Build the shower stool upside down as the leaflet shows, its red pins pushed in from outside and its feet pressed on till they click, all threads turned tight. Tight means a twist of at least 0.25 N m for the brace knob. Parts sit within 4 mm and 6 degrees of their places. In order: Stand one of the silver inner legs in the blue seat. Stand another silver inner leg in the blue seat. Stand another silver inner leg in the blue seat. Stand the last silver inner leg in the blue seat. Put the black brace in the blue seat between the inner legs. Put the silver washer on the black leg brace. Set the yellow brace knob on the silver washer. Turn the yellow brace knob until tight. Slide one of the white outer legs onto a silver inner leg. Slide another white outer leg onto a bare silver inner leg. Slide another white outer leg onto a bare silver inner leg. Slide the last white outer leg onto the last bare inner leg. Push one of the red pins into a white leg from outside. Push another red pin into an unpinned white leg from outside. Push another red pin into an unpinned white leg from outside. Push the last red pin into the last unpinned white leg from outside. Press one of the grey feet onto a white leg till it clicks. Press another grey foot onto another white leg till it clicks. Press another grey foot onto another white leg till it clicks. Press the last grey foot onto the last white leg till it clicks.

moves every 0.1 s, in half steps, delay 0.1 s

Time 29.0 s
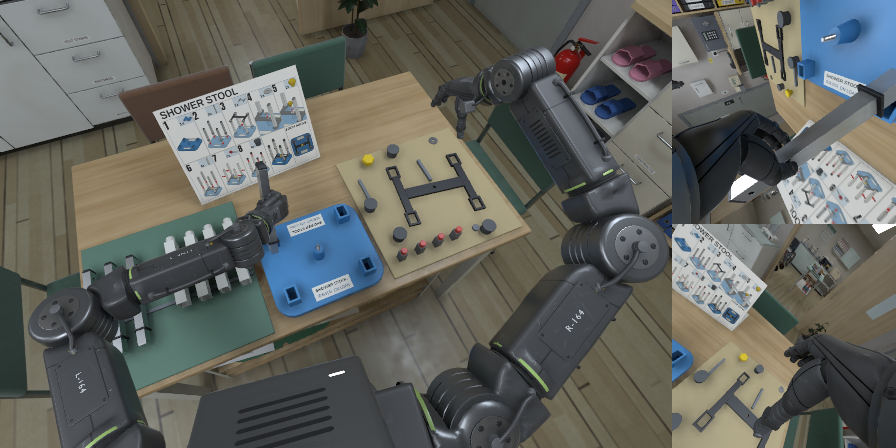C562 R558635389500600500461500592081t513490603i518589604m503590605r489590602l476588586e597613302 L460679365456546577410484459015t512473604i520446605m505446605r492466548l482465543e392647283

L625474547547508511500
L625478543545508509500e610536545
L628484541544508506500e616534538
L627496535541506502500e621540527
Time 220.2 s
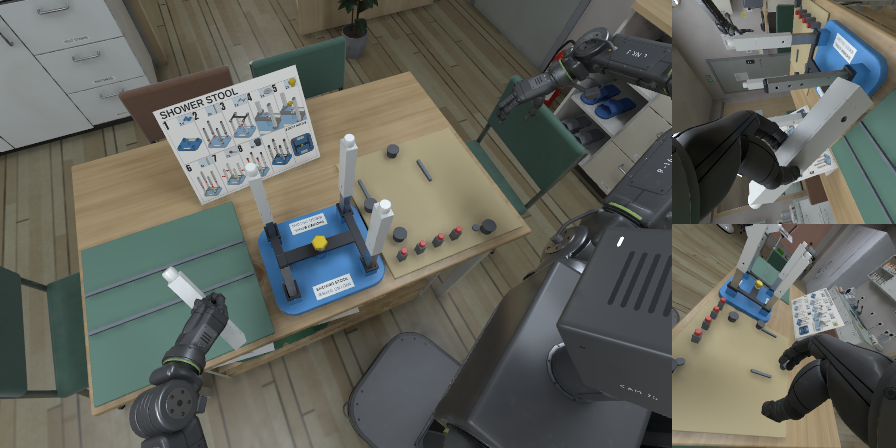C562 R614662417500600500400500496052t512507604i520572606m505572605r491534556l482532550e648593353 L437665299452555569423512437022t512479604i519444605m505444605r491464547l482465543e471660192

L559406539536520530500t500481494
L565408537537518529500
L569412536537518529500
L573418535537516529500
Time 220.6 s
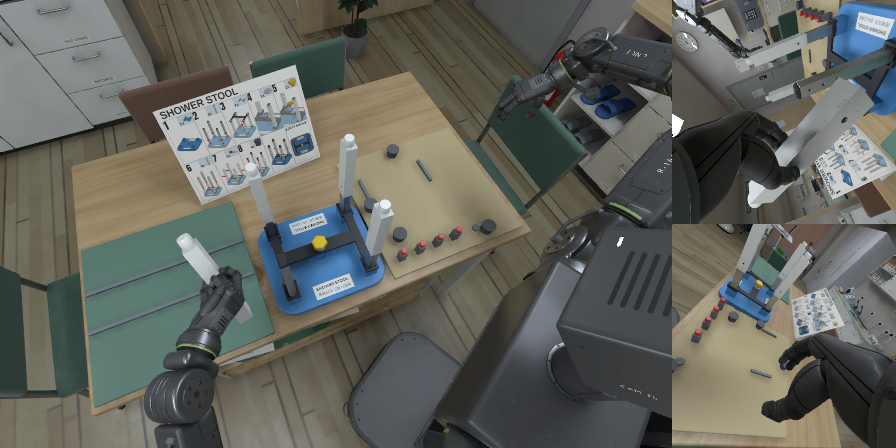C562 R614662417500600500400500496052t512507604i520572606m505572605r491534556l482532550e648593353 L446650306453534582416510447022t511479604i519444605m505444605r491464547l482465543e470662194

L576424535537516529500
L581434534539514528500
L585450533539514528500e505536537
L584466532536512525500
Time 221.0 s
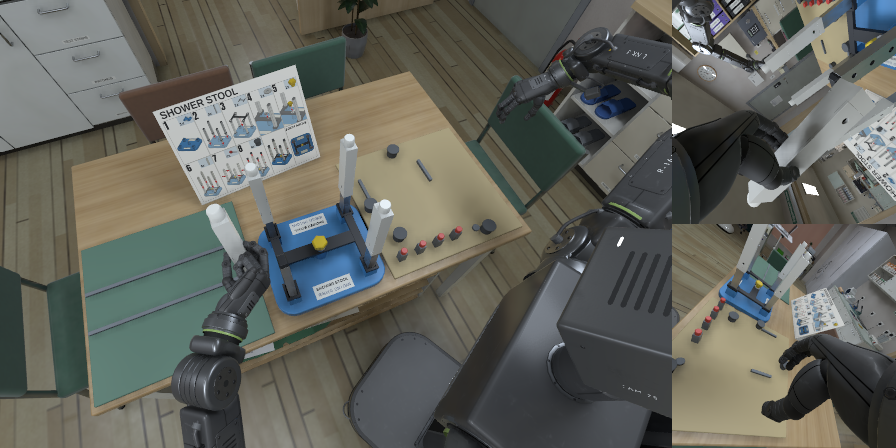C562 R615662417500600500400500496052t512507604i520572606m505572605r491534556l482532550e648593353 L461635314458504591409504458022t511479604i519445605m505444605r491464547l482465543e470668202

L569490526529510520500
L549506519522506513500
L528514508
L514512501507502505500
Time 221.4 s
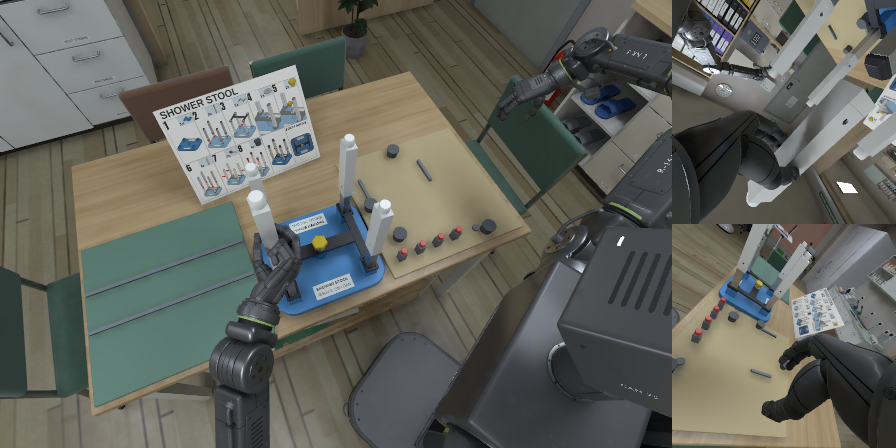C562 R615662418500600500400500496052t512507604i520572606m505572605r491534556l482532550e648593353 L472633319463484592407501463022t511479604i519445605m505444605r491464547l482465543e473675206

hold
hold
Lt502481494
hold
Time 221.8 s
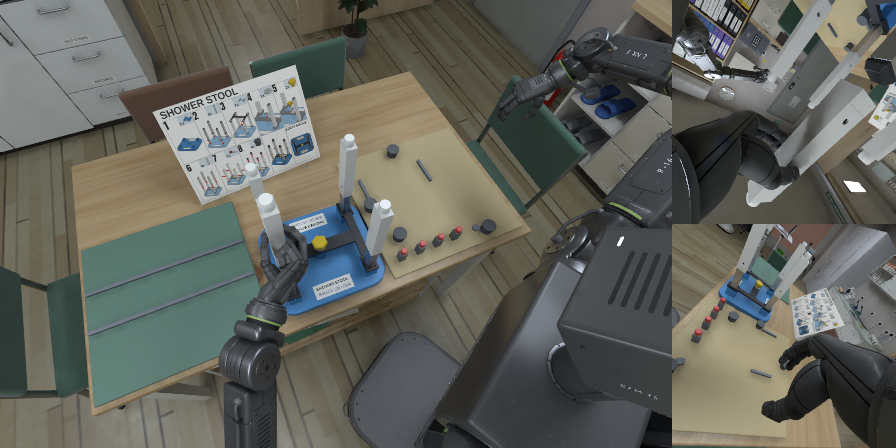C562 R615662418500600500400500496052t512507604i520572606m505572605r491534556l482532550e648593353 L473634319464482592407500464022t511479604i519445605m505444605r491464547l482465543e474676206

hold
L499514496502502499500
L498530494503504497500
L496542495
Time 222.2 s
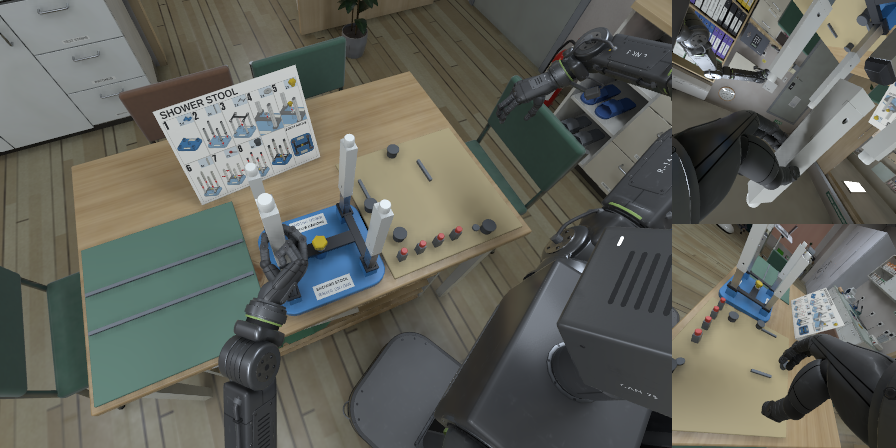C562 R615662418500600500400500496052t512507604i520572606m505572605r491534556l482532550e648593353 L473635319465482592407500464022t512479604i519445605m505444605r491464547l482465543e475678206

L496544495502504499500
L499556496
L502572496
L500586497e548544492
